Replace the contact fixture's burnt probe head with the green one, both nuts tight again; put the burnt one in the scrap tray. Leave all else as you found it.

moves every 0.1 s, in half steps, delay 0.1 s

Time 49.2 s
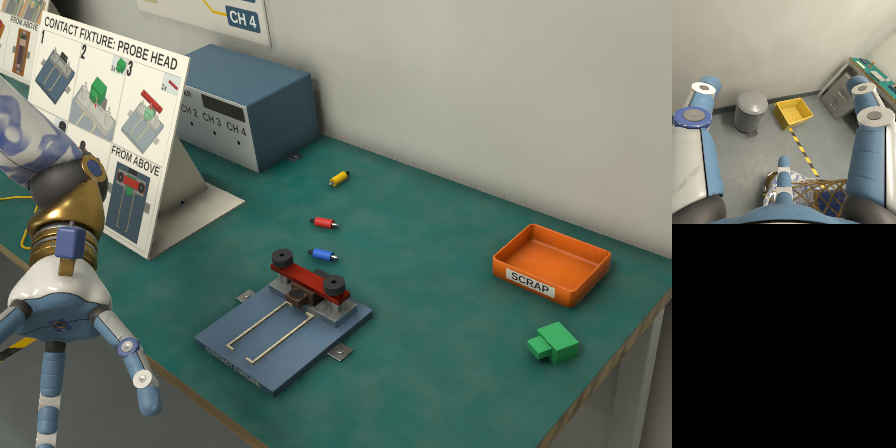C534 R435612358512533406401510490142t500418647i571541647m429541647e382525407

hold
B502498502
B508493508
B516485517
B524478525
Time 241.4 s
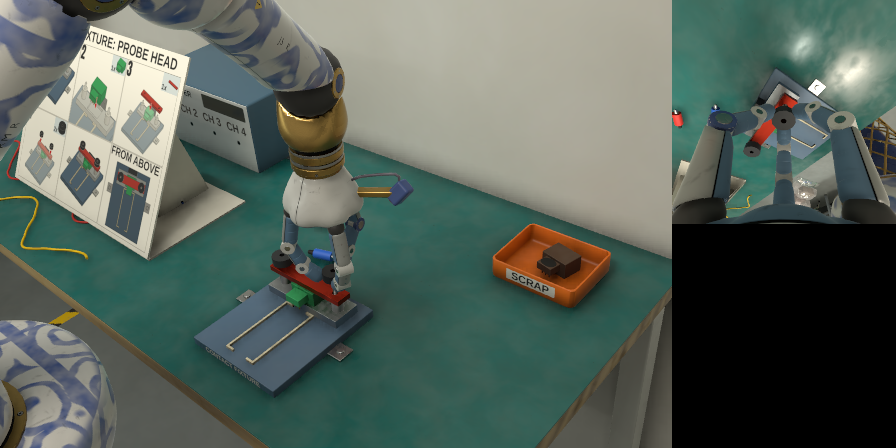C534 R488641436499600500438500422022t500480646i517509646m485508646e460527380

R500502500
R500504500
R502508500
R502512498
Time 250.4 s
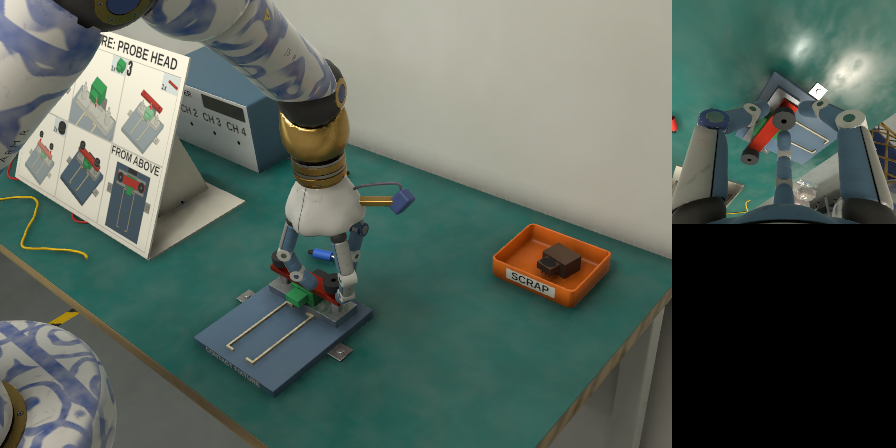C534 R489644436500600500438500422039t500472646i524514646m476514646e462529380

Rt500502500i499499500m501499500
R498502500t500504500i497498500m503498500
R498502500500502500500
R498500500500504500500t500504500i497498500m503498500
R500500500500508500500t500504500i497498500m503498500
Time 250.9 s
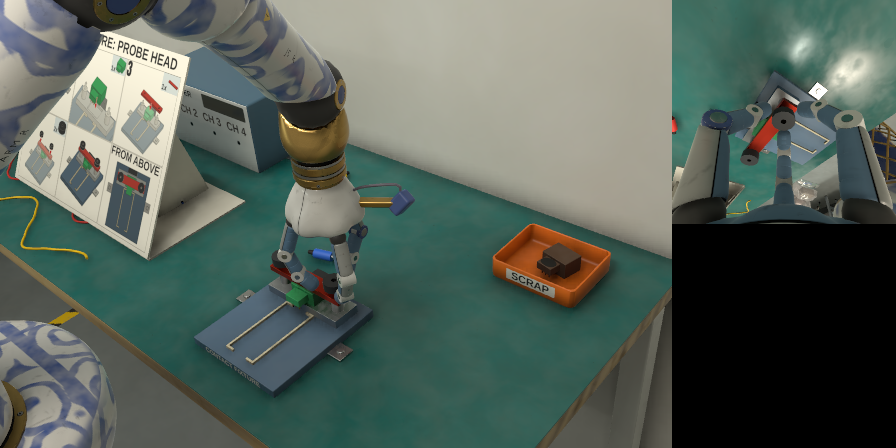C534 R489645435500600500437500422033t500476646i521513646m478513646e461529380

R500500500500514500500t500504500i497498500m503498500
R500500502500532500500t500504500i496498500m503498500
R500500500500552500500t500499500i496498500m503498500
R500500500500578500500i499499500m503498500
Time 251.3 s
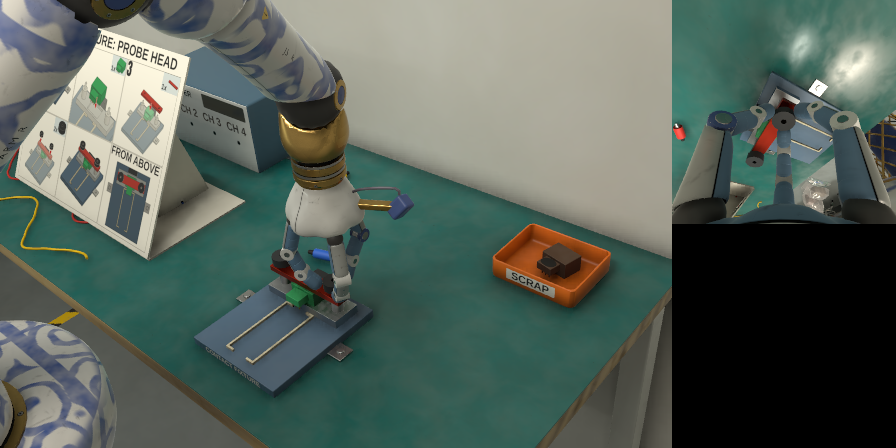C534 R489645436500600500424500435026t500480647i518511646m481511646e460528382

R498500500500600500500t500501500m500501500
R500500500500610500500t500507498i493497497m506497497
R500500500498612500500t500511496i487493494m511493494
R500498500498612500500t500514494i483491491m515490492
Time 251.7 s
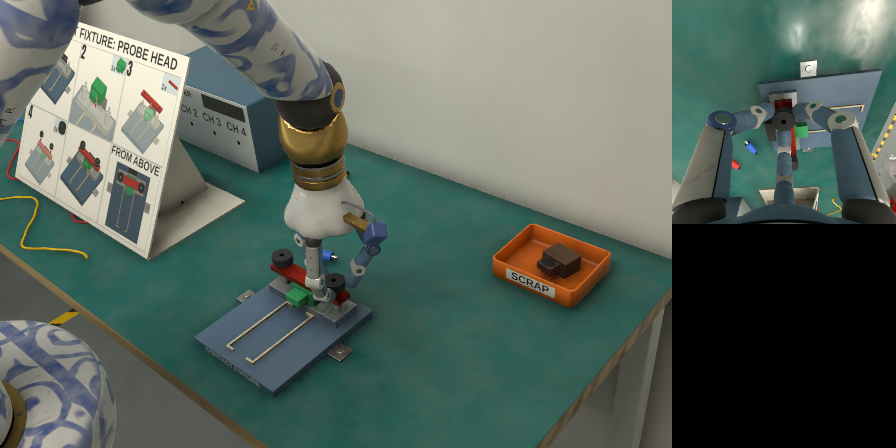C534 R489645436500600501400500503024t500480646i517510646m483511646e455525388

R498498500500612500500
R500498500500612500500m514491493
R500498500500612500500i485492492
R500498500498612502500
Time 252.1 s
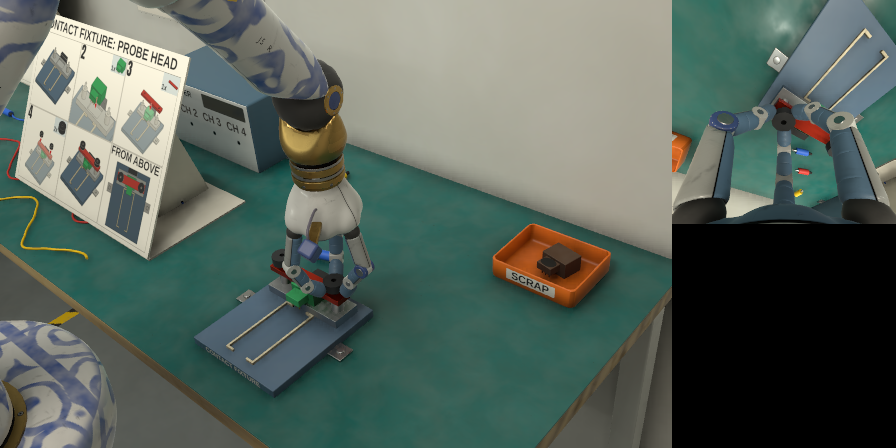C534 R489645436500600501435500576022t500481646i516509646m484510646e450523394

R500498500498612502500
R500500500500610500500
R498498500500612498500
R498498500498612500500
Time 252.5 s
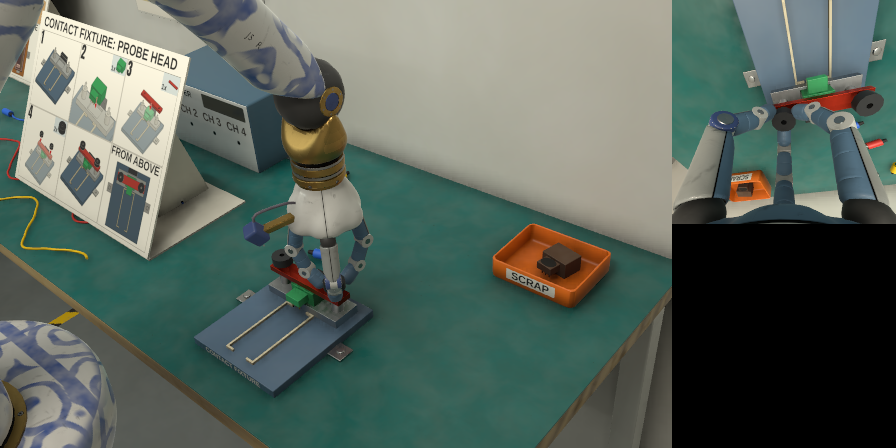C534 R489645436500600500513500599022t500481646i516509646m484510646e446523400

R500500500498610500500
R500500498500612500500
R500498498500612500500
R500498500500612500500e474504534
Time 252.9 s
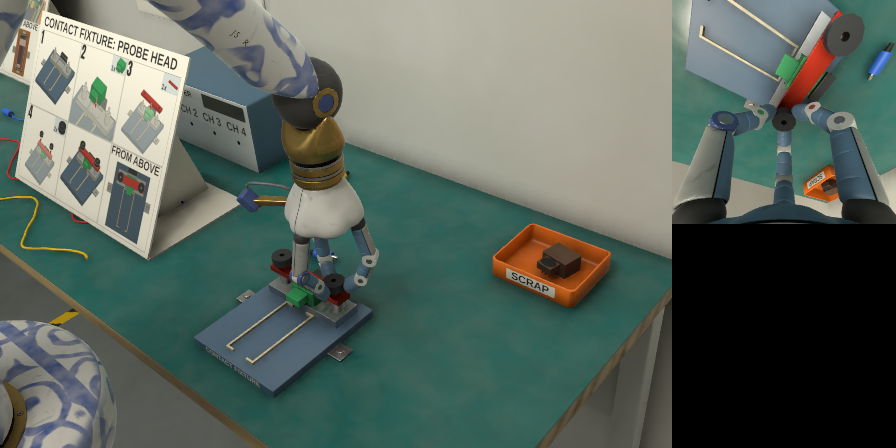C534 R489645436500600500582500557022t500481646i516510646m484510646e441523406

R500500500500612500500
R498500498500610500500
R498498498498610500500
R498498500498612500500
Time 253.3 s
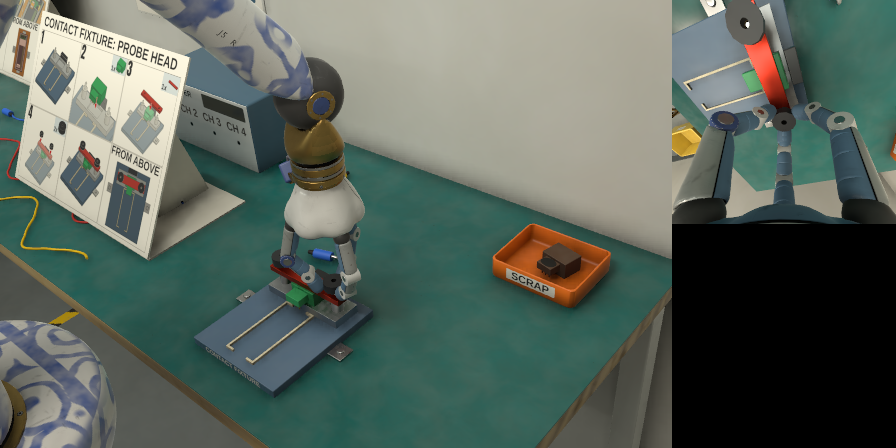C534 R489645436500600500598500478022t500481646i517509646m484510646e436524413

R500500500500612500500
R500500498500610500500
R500498498498612500500
R498498500498612500500
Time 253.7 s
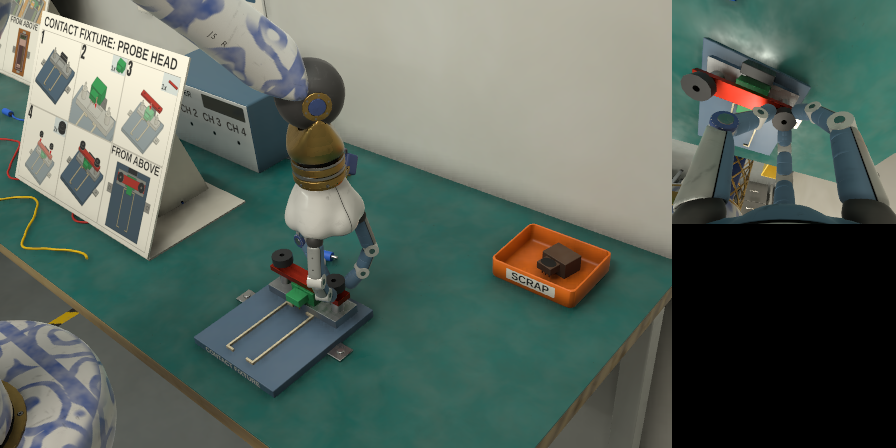C534 R489645436499600500540500408022t500481646i517509646m484510646e432527419

R498500500500612500500
R498498498500612500500
R500500498498612500500
R500500500498612500500
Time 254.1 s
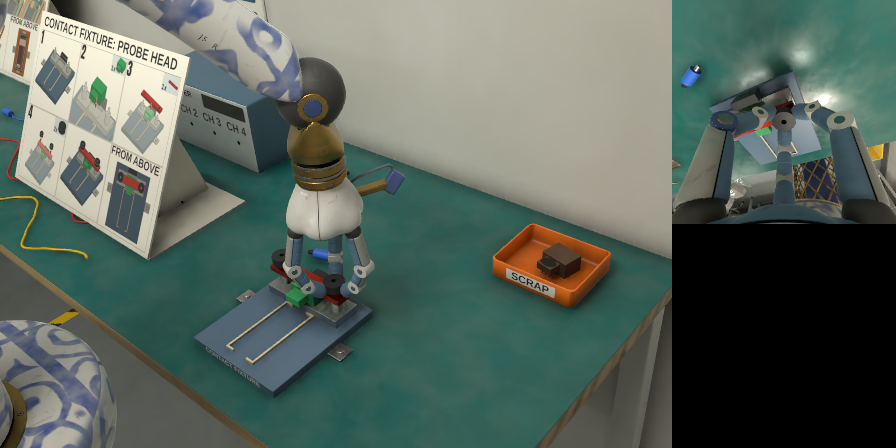C534 R488645436499600500469500405022t500481646i517509646m484510646e427530425

R498498498498612500500
R498498498500612500500
R500498500500604498500
R500498500498566500500
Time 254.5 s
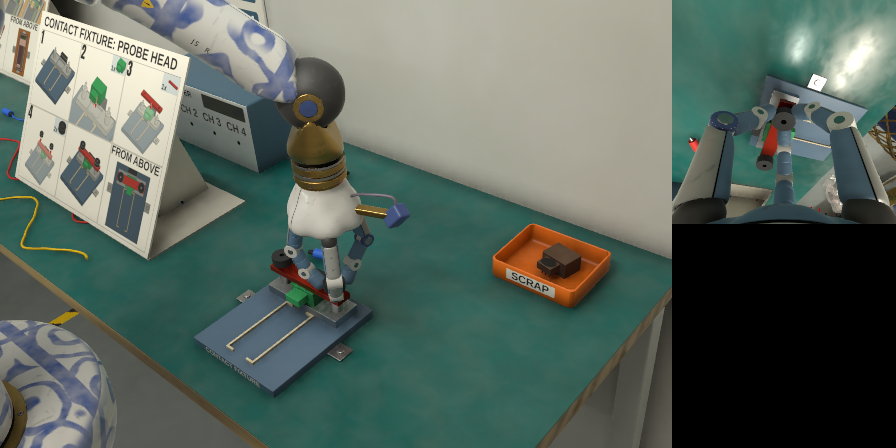C534 R488645436500600501409500459022t500481646i516509646m484510646e423535431

hold
Rt500510495i487493493m512494493
Rt500508496i490494495m509495495
hold
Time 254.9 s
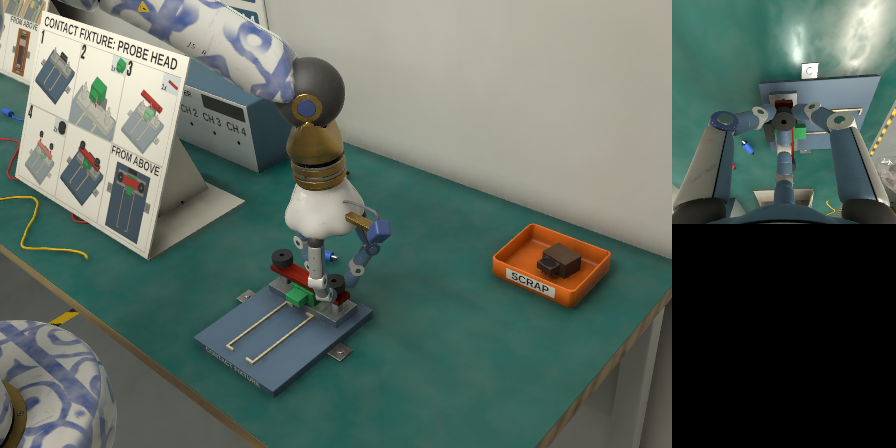C534 R488645436499600500403499477022t500481646i516509646m484510646e422536432

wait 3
R498496498
hold
hold
R500496498500498500500t500507497i492496496m508496496
R500496498500494500500t500503499i497499499m503499499
R500496498500476500500t500499500i501500500m499500500
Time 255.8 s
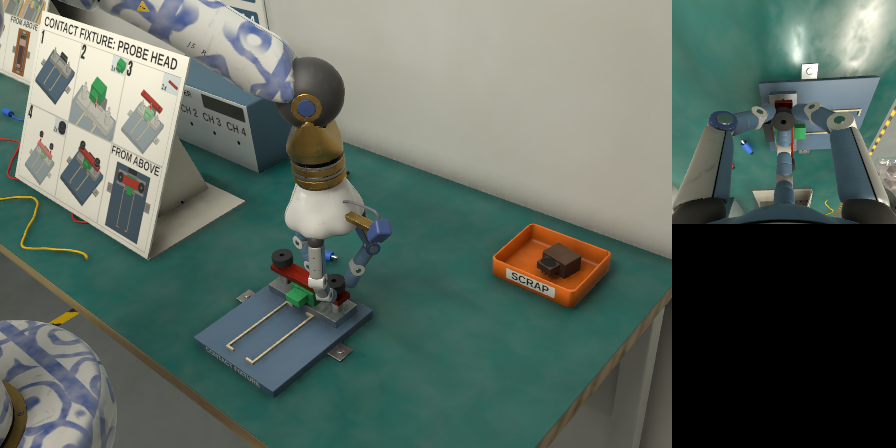C534 R488645436499600500403499474023t500480646i516510646m483510646e422535432

R498494500500452500500t500498500i501500500m499501500
R498496500502422500500t500498500i502500500m499501500
R498498500502400500500t500498500i503501500m499502500
R500498500500390500500t500495500i506503500m496503500
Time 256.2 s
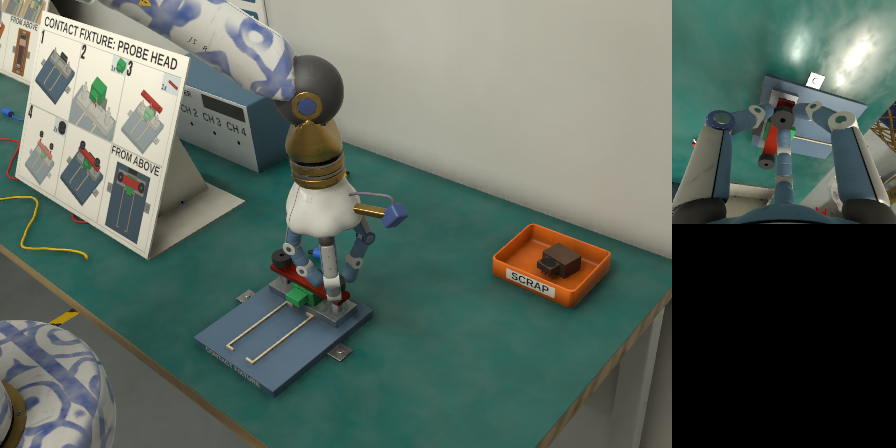C534 R488644436499600500430500429028t500477647i518510646m481511646e425531427

R500498500500388500500
R500500500500388500500m496502500
R500500498500388500500
R500498498502388500500i501501500
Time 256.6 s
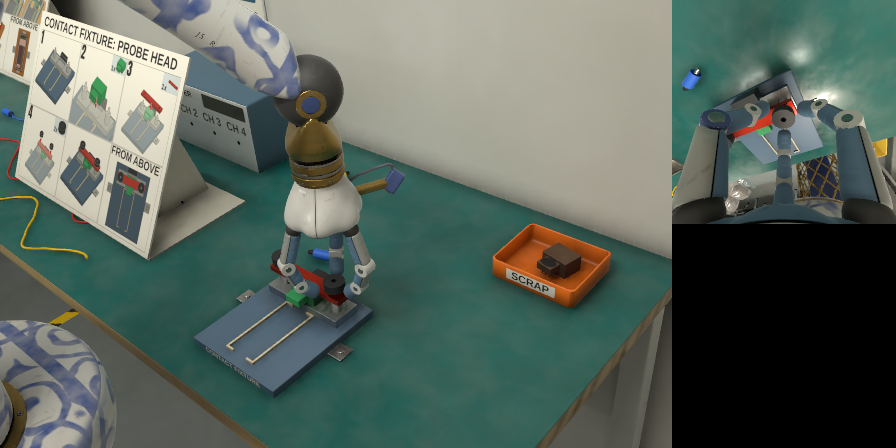C534 R488644436500600499506499400038t500473647i523513646m477514646e429527421

R500498500502388500500
R500500500500388500500
R500500500500386500500
R500500500500388502500
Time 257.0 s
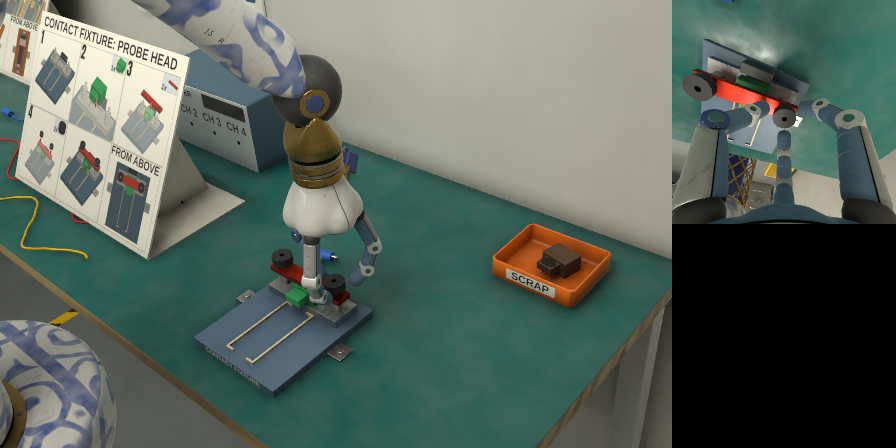C534 R488644435500600500585499447039t500473647i524514647m476514646e434524414

R500498500500388502500
R500500500502388500500
R500500500502386500500
R500500500500386500500
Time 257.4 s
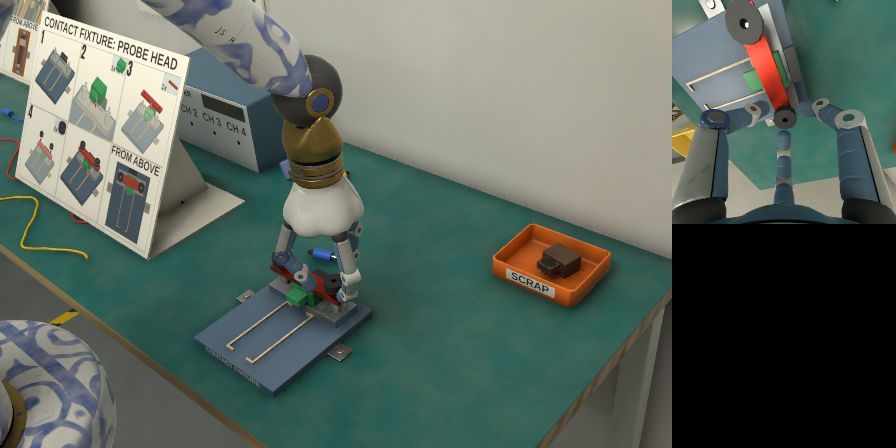C534 R488644435500600500598500518039t500473647i524514647m476514646e439523408

R500498500500388500500
R500500500500388500500e518498479
R500500500500388502500
R500500500500388502500
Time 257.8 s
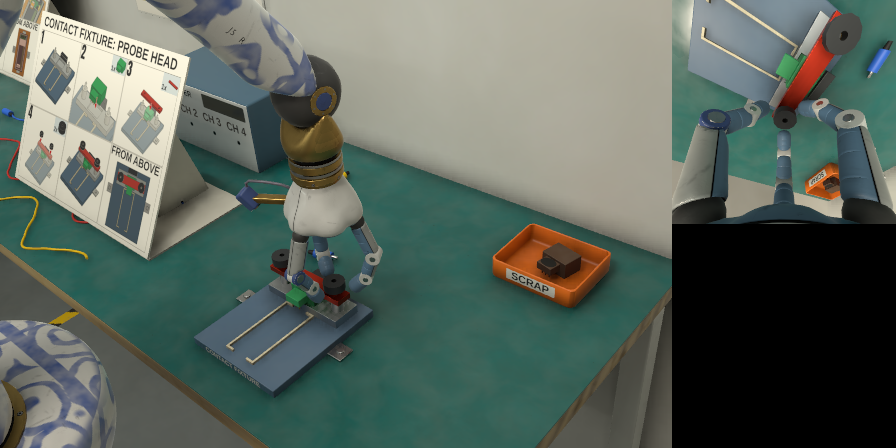C534 R488644436500600500553500585039t500473647i524514647m476514646e443522403

R500500500502388500500
R500500500502388500500
R500500500500388500500
R500500500500388500500
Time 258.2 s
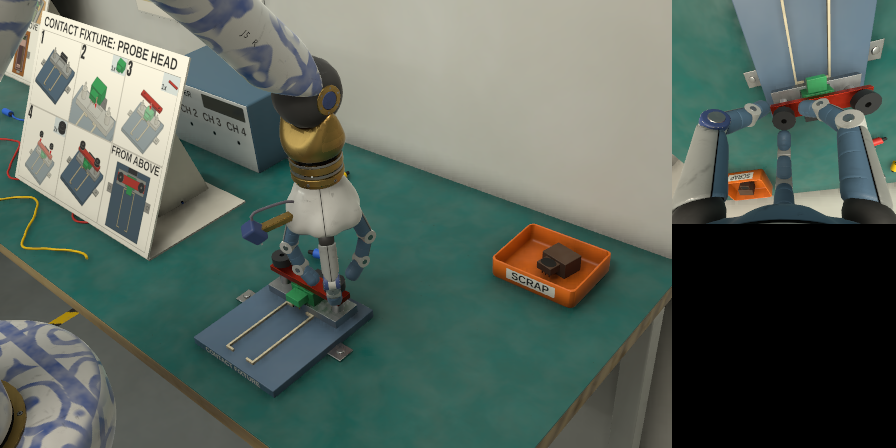C534 R488644436500600500473500596039t500473647i524514647m476514646e448523397

R500498500502386500500
R500498498502388500500
R500500498500388500500
R500500500500388500500
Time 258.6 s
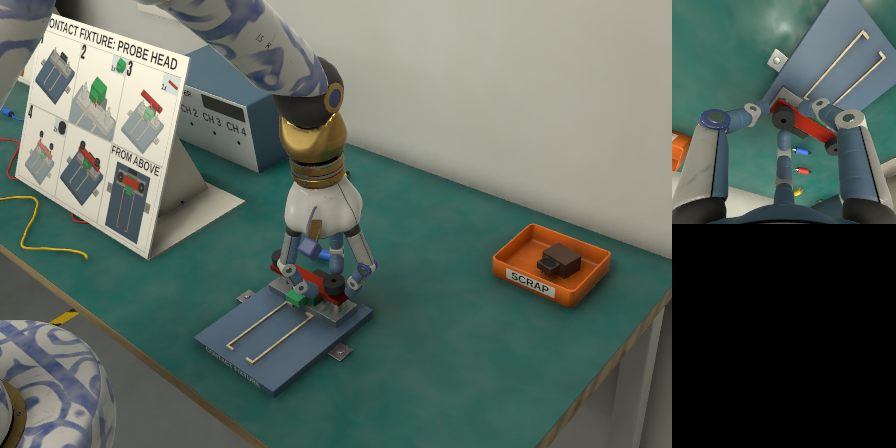C534 R489644435500600500410500543039t500473647i524514647m476514646e453524391

R500500502500386500500
R500500500502388500500
R500500500502388500500
R500500498502388500500
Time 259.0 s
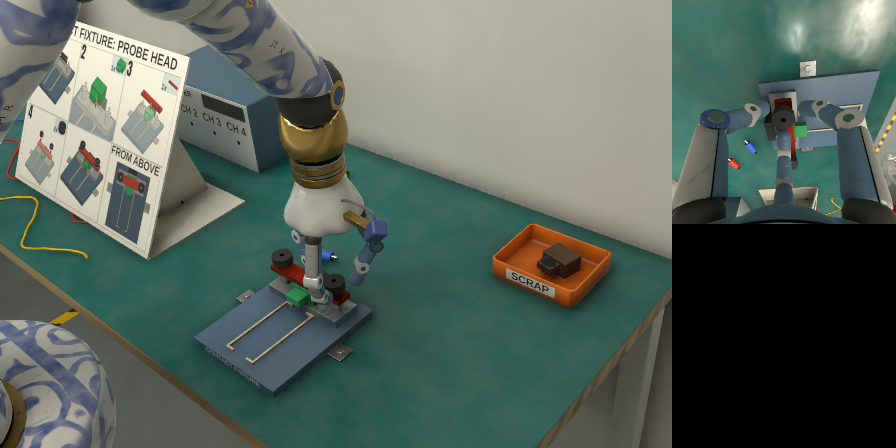C534 R489644435500600500408500461039t500473647i524514647m476514646e458527384

R500500500502396500500
R500498500500434500500
R500498500500476500500
hold
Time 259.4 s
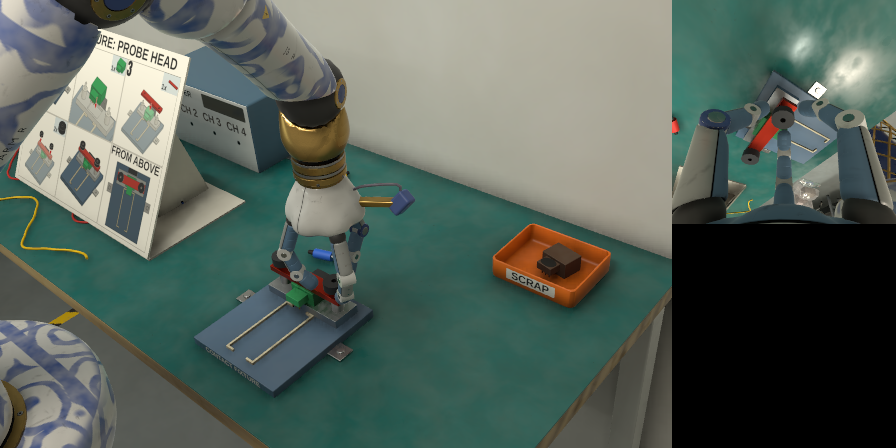C534 R489644435499600500438500422039t500473647i524514647m476514646e461529380

hold
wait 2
R500502500
hold
hold
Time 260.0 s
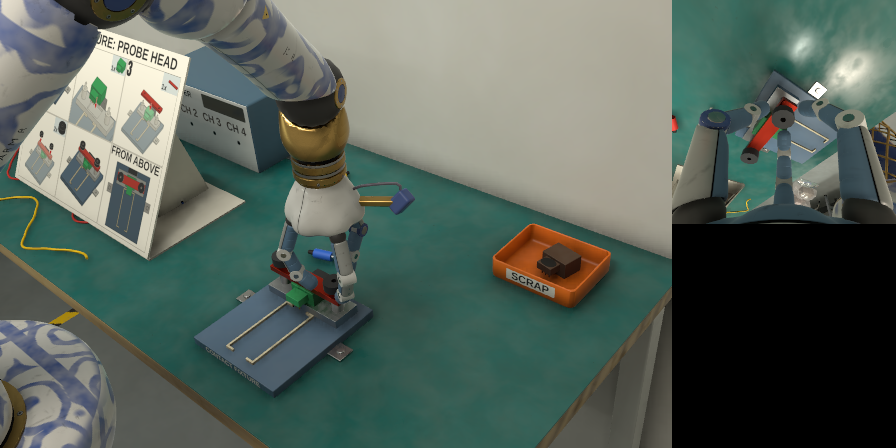C534 R489644435499600500438499422039t500473647i524514647m476514646e461529380

hold
R500502500t500505500i496498500m504498500
R500504500
R500504500500502498500t500505500i496498500
R500502500500504498500t500505500i496498500m504498500
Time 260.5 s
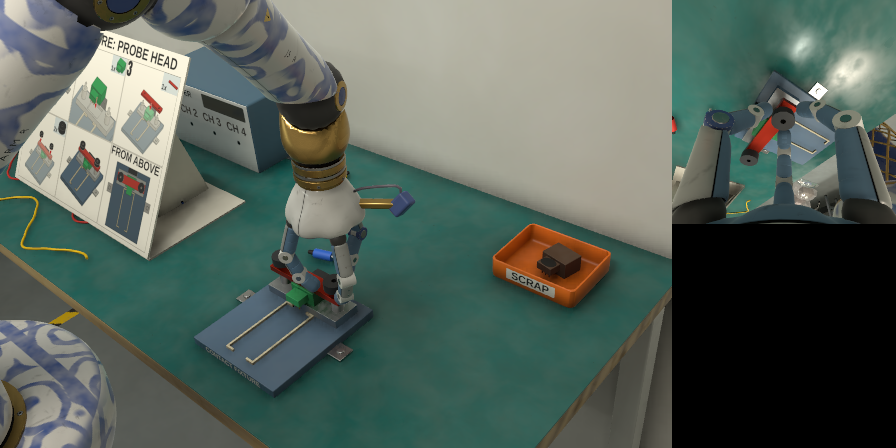C534 R489645435500600500437500422031t500477647i521512647m480512646e461529381

R500500500500508500500t500505500i496498500m504498500
R500500500500514500500t500503500i496498500m504498500
R500500498500532500500t500500499i496497500m504497500
R500500498500552500500t500503499i497498499m502498499
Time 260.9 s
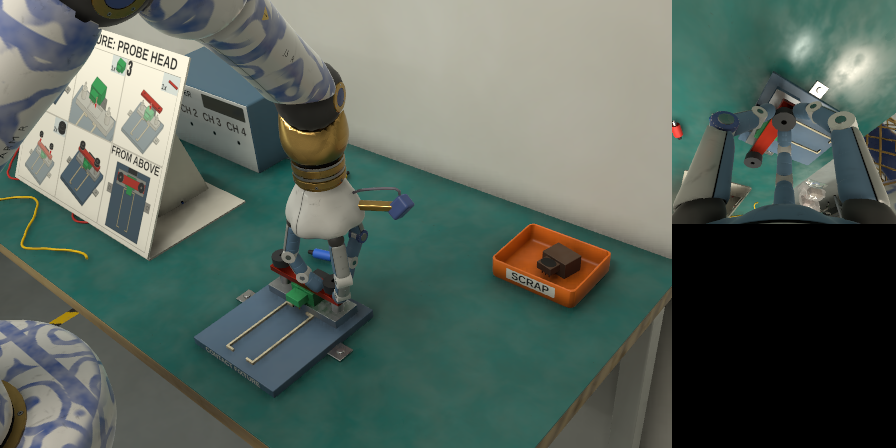C534 R489645435500600500427500431025t500479647i517510647m483511647e461528382

R500500500500578502500t500509497i492496496m508494496
R500500500500602502500t500512495i489495494m511492494
R500500500498610500500t500513494i487494493m512491493
R498500500498610500500t500513494i486493493m514490492
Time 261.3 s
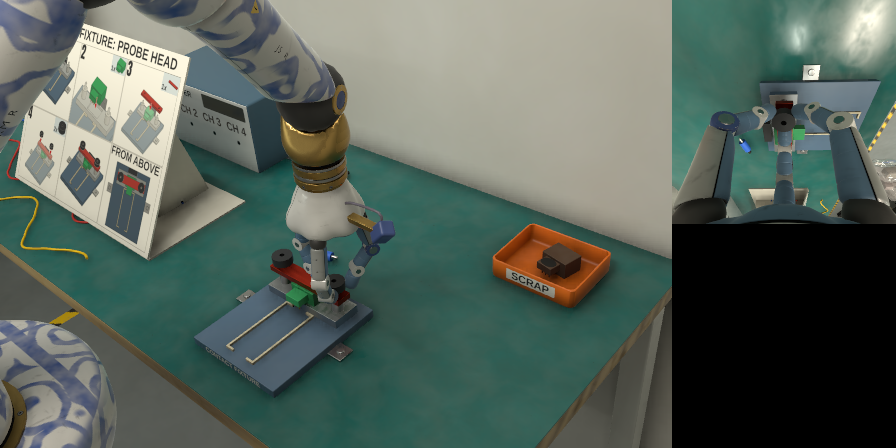C534 R489645435500600500400500492022t500481646i516509646m483511646e457526387

R498498500498612500500t500514494i485492492m515489491
R498498500500612500500
R500498500500612500500
R500498500498610500500
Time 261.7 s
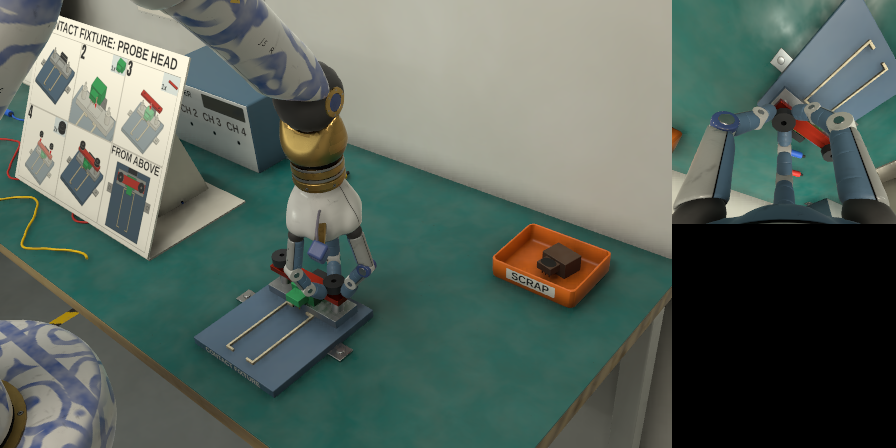C534 R489645435500600501428500569021t500482646i516509646m483510646e452524393

R500498500498612500500
R500498500500612500500
R500498500500610500500
R500498500500612500500
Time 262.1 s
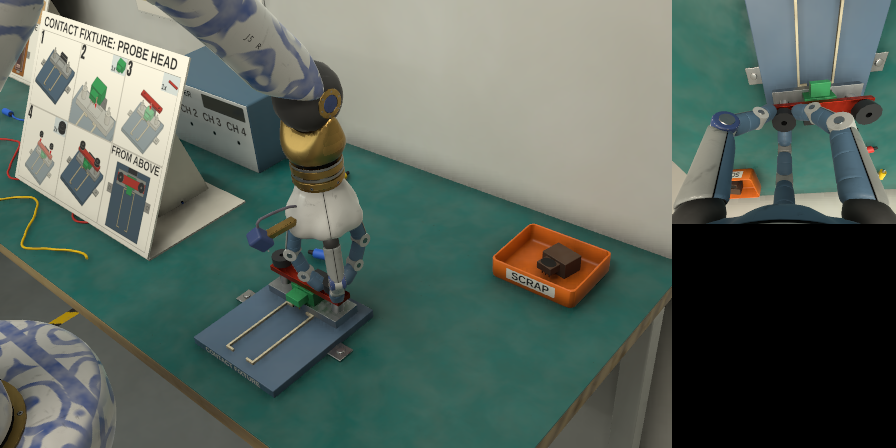C534 R489645436501600500502500600021t500482647i516509646m484511646e447523399

R500498498500612500500
R500498498500612500500
R500498498498612502500
R500498498498612502500
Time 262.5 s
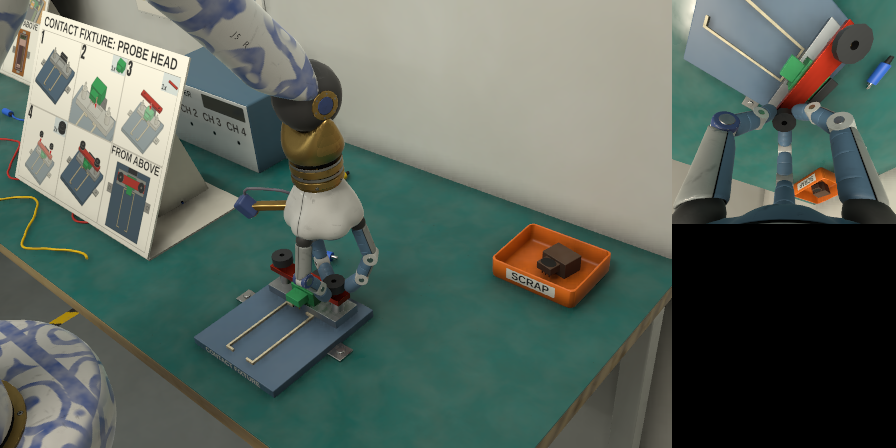C534 R488645436500600500576500566022t500482646i516510646m484511646e442523405

R500498498500612500500e474504534
R500498498500612498500
R500498498498612500500
R500498498498612500500
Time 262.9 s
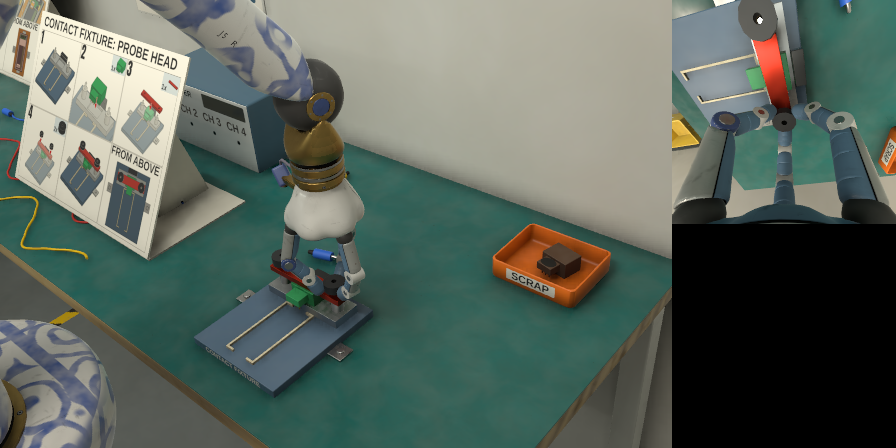C534 R488645436500600500599500488022t500482647i517509646m484511646e437524412

R500498498498610500500t500513494i484492491m513488491
R499498496500612500500
R499498496500610500500
R498498498498612500500
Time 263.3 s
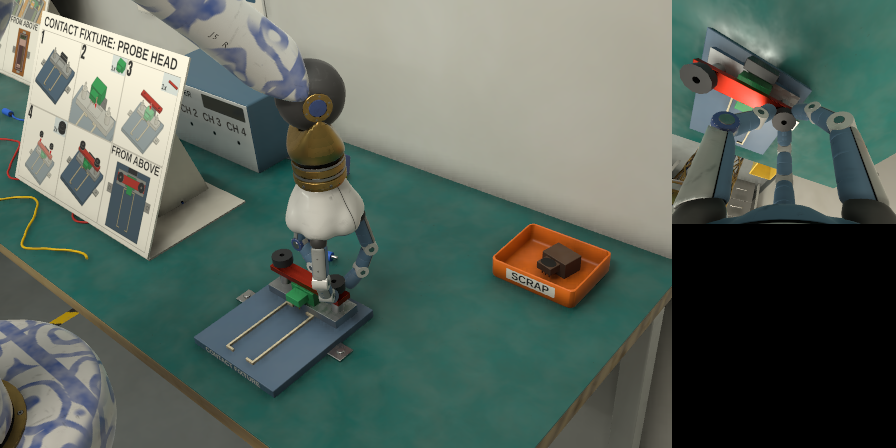C534 R489645436499600500558501419021t500481647i516509646m484510646e433526418

R498498498498612500500
R498498498498612500500
R498498498498612500500
R498498498498614500500
